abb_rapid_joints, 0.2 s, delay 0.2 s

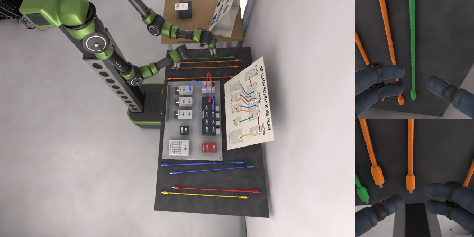R joints -28 3 95 42 -96 124, 360 27 867, -32 -6 -95, 11 -99 3, 24, tips 0 -22 129, 12 20 130, -12 20 131. L joints -16 23 69 -39 -83 -68, 670 123 869, 35 -10 -93, 7 99 -8, 24, tips 0 22 129, 12 -20 130, -12 -20 130. Torso joints 700. Base. Camera 553 -808 2014, -12 33 -94, 99 5 -11
T_ROB_R: MoveAbsJ [-28.3,3.4,94.7,42.2,-95.6,124.5], vmax, fine, tool0;
T_ROB_R: g_MoveTo 24.4;
T_ROB_R: Set_thumb [0.0,-21.5,129.4];
T_ROB_R: Set_index [11.5,19.9,130.3];
T_ROB_R: Set_middle [-11.5,20.2,130.5];
T_ROB_L: MoveAbsJ [-16.0,23.0,68.5,-39.2,-82.6,-67.7], vmax, fine, tool0;
T_ROB_L: g_MoveTo 24.3;
T_ROB_L: Set_thumb [0.0,21.5,129.1];
T_ROB_L: Set_index [11.5,-19.7,130.2];
T_ROB_L: Set_middle [-11.5,-19.9,130.2];
Set_torso [700.5];
Set_base [0.0,0.0,0.0];

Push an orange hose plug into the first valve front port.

T_ROB_R: MoveAbsJ [-28.3,3.6,93.2,41.2,-95.5,125.0], vmax, fine, tool0;
T_ROB_R: g_MoveTo 24.7;
T_ROB_R: Set_thumb [0.0,-22.1,129.2];
T_ROB_R: Set_index [11.5,20.5,130.3];
T_ROB_R: Set_middle [-11.5,20.3,130.6];
T_ROB_L: MoveAbsJ [-16.5,23.8,65.6,-40.5,-80.5,-68.3], vmax, fine, tool0;
T_ROB_L: g_MoveTo 24.9;
T_ROB_L: Set_thumb [0.0,21.8,129.6];
T_ROB_L: Set_index [11.5,-19.5,130.2];
T_ROB_L: Set_middle [-11.5,-20.2,130.0];
